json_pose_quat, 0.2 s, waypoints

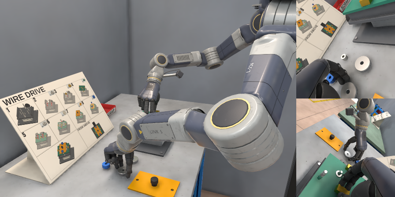R 477 -1 115, 1 6 -100, 0 100 6, 8, tips 15 35 124, 23 58 125, 5 58 125, -10 43 56, -22 42 51. L 492 234 16, 0 0 -100, -82 58 0, 46, tips 14 -17 124, 23 -77 126, 6 -77 125, -10 -40 66, -22 -39 60. Base. Camera 190 797 486, 34 -88 -33, -93 -35 0
{"right": {"position": [0.477, -0.001, 0.115], "rotation": [0.004, -0.002, 0.999, 0.032], "gripper": 0.008, "thumb": [0.015, 0.035, 0.124], "index": [0.023, 0.058, 0.125], "middle": [0.005, 0.058, 0.125], "ring": [-0.010, 0.043, 0.056], "little": [-0.022, 0.042, 0.051]}, "left": {"position": [0.492, 0.234, 0.016], "rotation": [0.000, -0.461, 0.888, -0.001], "gripper": 0.046, "thumb": [0.014, -0.017, 0.124], "index": [0.023, -0.077, 0.126], "middle": [0.006, -0.077, 0.125], "ring": [-0.010, -0.040, 0.066], "little": [-0.022, -0.039, 0.060]}, "base": [0.000, 0.000, 0.000]}

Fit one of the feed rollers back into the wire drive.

{"right": {"position": [0.477, -0.001, 0.113], "gripper": 0.000, "thumb": [0.014, 0.035, 0.124], "index": [0.023, 0.058, 0.126], "middle": [0.005, 0.057, 0.125], "little": [-0.021, 0.042, 0.051]}, "left": {"gripper": 0.036, "thumb": [0.015, -0.022, 0.124], "index": [0.023, -0.072, 0.125], "middle": [0.006, -0.072, 0.125], "little": [-0.022, -0.039, 0.059]}}
